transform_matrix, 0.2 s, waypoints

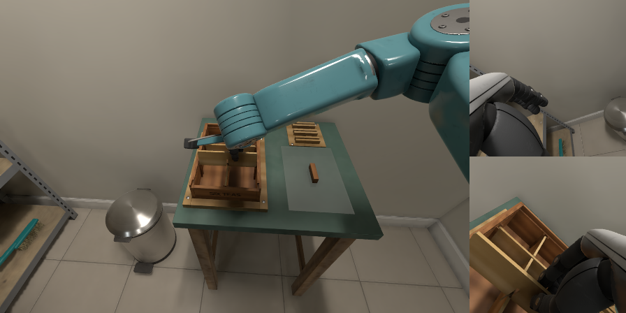R 556 -164 97, 6 -4 -100, 91 -41 7, 0, tips 15 37 124, 21 52 125, 4 52 125. L 438 361 472, 0 0 -100, -100 0 0, 96, tips 15 12 123, 21 -106 124, 4 -106 125. Base. Head -20 46. Camera 197 -28 481, 66 -24 -72, -35 -94 0
right matrix: 0.412 0.909 0.061 0.556 0.911 -0.411 -0.036 -0.164 -0.007 0.071 -0.997 0.097; gripper: 0.000; thumb: 0.015 0.037 0.124; index: 0.021 0.052 0.125; middle: 0.004 0.052 0.125
left matrix: -0.001 -1.000 -0.002 0.438 -1.000 0.001 -0.001 0.361 0.001 0.002 -1.000 0.472; gripper: 0.096; thumb: 0.015 0.012 0.123; index: 0.021 -0.106 0.124; middle: 0.004 -0.106 0.125
base: 0.000 0.000 0.000
head: -0.355 0.797

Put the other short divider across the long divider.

right matrix: 0.412 0.909 0.064 0.556 0.911 -0.412 -0.028 -0.165 0.001 0.070 -0.998 0.090; thumb: 0.016 0.047 0.121; index: 0.020 0.045 0.122; middle: 0.004 0.049 0.124
left matrix: -0.001 -1.000 -0.002 0.438 -1.000 0.001 -0.001 0.360 0.001 0.002 -1.000 0.472
head: -0.354 0.796
